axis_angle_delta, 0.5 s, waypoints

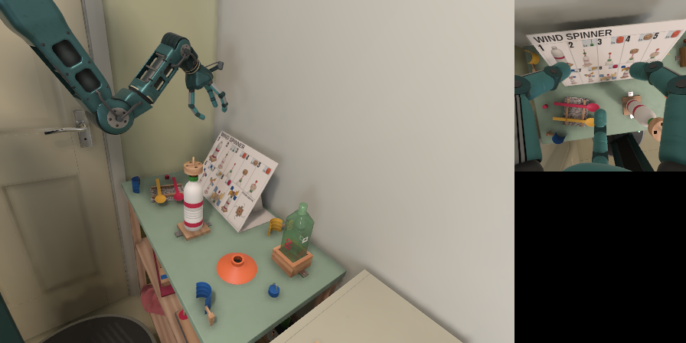R 586 -34 386, 41 -23 -88, -77 -61 -20, 79, tips 0 -48 152, 41 24 152, -41 24 153. Base. Camera -80 -670 587, 76 48 -43, 57 -81 11

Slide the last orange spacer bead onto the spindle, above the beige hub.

position: 0.0 -0.1 0.0; rotation: 0.01 0.02 -1.00 0.5; gripper: 7.9; thumb: 0.0 -0.1 0.0; index: 0.0 0.0 0.0; middle: 0.0 0.0 0.0
base: 0.0 0.0 -17.2
